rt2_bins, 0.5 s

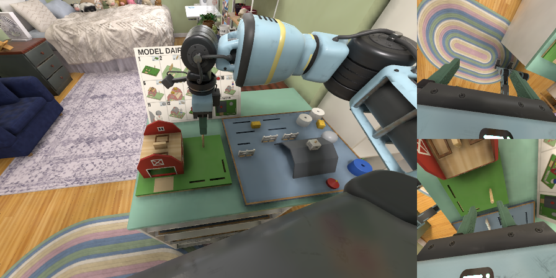R 517 -110 155, 0 0 -100, 96 -26 0, 44. L 403 398 205, 0 0 -100, 0 -100 0, 110. Base. Head -18 50. Camera 197 -23 478, 61 -20 -77, -31 -95 0

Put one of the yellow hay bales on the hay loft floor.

0 122 36 113 128 128 114 153 128 128 128 128 128 128 0 128 128 128 128 128
